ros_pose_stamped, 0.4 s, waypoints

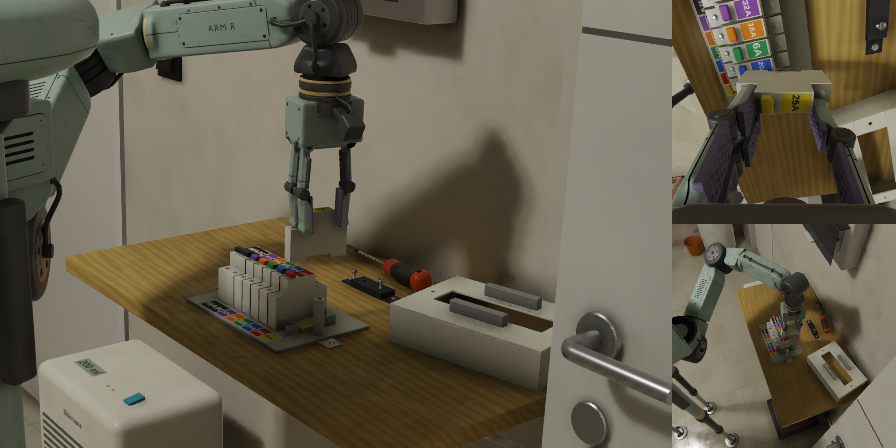R 583 -195 148, 0 0 -100, 85 -53 0, 43. Base. Camera -564 -897 543, 82 49 -29, 52 -85 3
pose: {position: {x: 0.5831, y: -0.1948, z: 0.1485}, orientation: {x: 0.875, y: 0.484, z: 0.002, w: 0.000}}
gripper: {position: 0.0426}
base: {forward: 0.0000, left: 0.0000, turn_left: 0.000}

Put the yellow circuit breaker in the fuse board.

pose: {position: {x: 0.5454, y: -0.2129, z: 0.1001}, orientation: {x: 0.825, y: 0.565, z: -0.003, w: 0.001}}
gripper: {position: 0.0318}
base: {forward: -0.0001, left: 0.0001, turn_left: 0.000}
